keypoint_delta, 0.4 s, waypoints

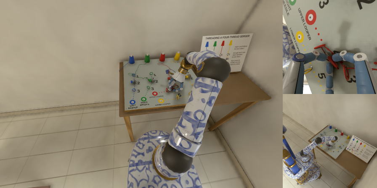R 225 582 503, -33 90 -29, 66 44 61, 18, tips 0 -18 133, 15 7 132, -15 8 132. Base. Head -6 51. Camera 1366, 0 78 62, 100 0 0

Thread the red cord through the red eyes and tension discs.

R500500500503502501497498495t500501500i498500501m503500500 B500500500 E501500
